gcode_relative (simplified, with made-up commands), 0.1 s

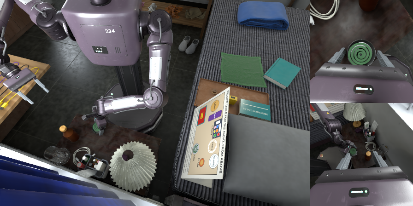R 307 -325 355, 40 58 -71, 82 -57 0, 70. L 312 -152 18, 19 -33 -93, -87 -50 0, 98. Base. Camera 696 237 973, -51 -3 -86, -4 100 -1

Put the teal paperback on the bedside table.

T2 G91 G1 X-0.2 Y-0.2 Z8.6
